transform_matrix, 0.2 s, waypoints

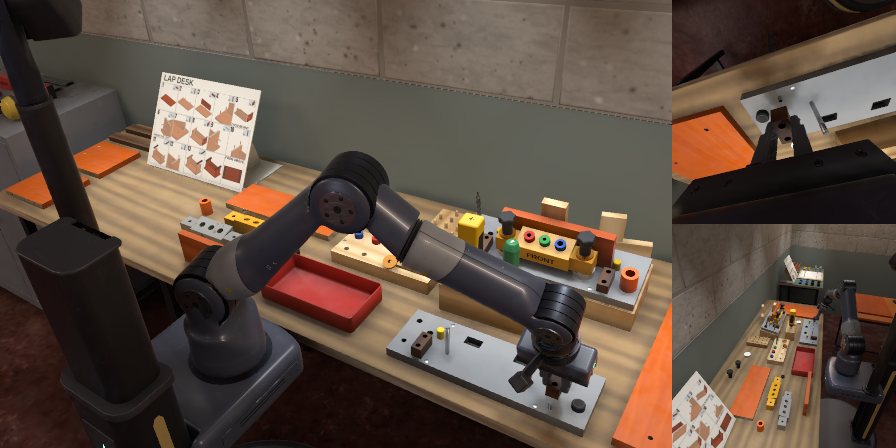R 275 -562 78, 34 1 -94, -1 100 1, 21. Base. Camera -488 -740 899, 65 53 -55, 58 -81 -9
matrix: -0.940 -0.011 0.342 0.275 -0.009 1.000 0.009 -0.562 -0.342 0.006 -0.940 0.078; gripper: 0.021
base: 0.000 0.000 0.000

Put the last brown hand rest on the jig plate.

matrix: -0.940 -0.011 0.341 0.275 -0.009 1.000 0.009 -0.562 -0.341 0.005 -0.940 0.070; gripper: 0.011
